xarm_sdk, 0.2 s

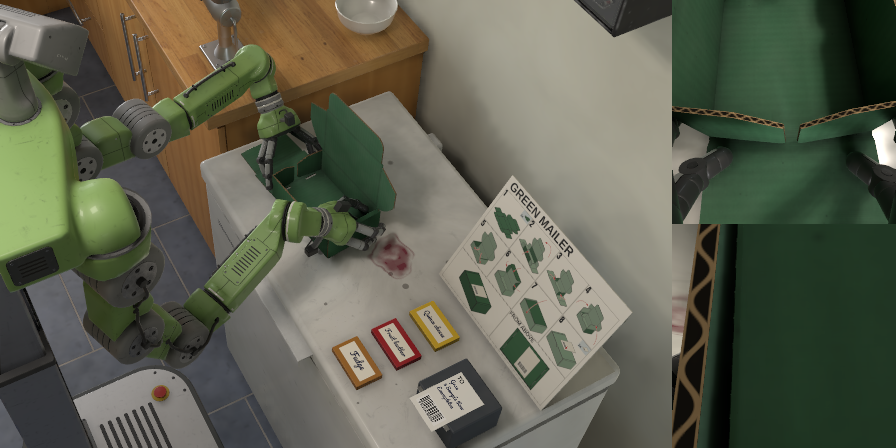R 631 -51 37, 79 9 -60, -12 99 0, 45, tips 18 -30 147, 18 31 146, -18 28 146, -18 -29 147. L 570 161 27, 6 -68 -73, -100 -7 -2, 126, tips 19 80 145, 18 -73 147, -18 -45 145, -18 54 143. Base. Camera -55 -1093 1623, 31 53 -79, 88 -48 2
right.set_servo_cartesian([630.9, -50.9, 36.6, -180.0, 52.9, -173.3])
right.set_gripper_position(301)
right.move_thumb(18.0, -29.9, 146.8)
right.move_index(18.4, 30.7, 146.4)
right.move_middle(-18.4, 28.4, 146.4)
right.move_ring(-18.4, -29.4, 146.6)
left.set_servo_cartesian([569.8, 161.3, 27.3, -178.7, -43.1, -87.0])
left.set_gripper_position(850)
left.move_thumb(18.9, 79.7, 144.8)
left.move_index(18.4, -72.5, 147.2)
left.move_middle(-18.4, -45.2, 144.9)
left.move_ring(-18.4, 53.6, 142.7)
base.move(0.0, 0.0, 0.0)

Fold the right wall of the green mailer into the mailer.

right.set_servo_cartesian([631.6, -52.0, 14.9, -179.9, 57.5, -173.2])
right.set_gripper_position(296)
right.move_thumb(18.0, -30.0, 146.8)
right.move_index(18.4, 30.3, 147.1)
right.move_middle(-18.4, 29.6, 147.5)
right.move_ring(-18.4, -29.6, 146.6)
left.set_servo_cartesian([564.4, 159.0, 9.3, -179.6, -43.1, -87.0])
left.set_gripper_position(814)
left.move_thumb(15.9, 76.7, 144.8)
left.move_index(18.4, -67.7, 149.0)
left.move_middle(-18.4, -43.5, 146.7)
left.move_ring(-18.4, 52.7, 144.6)
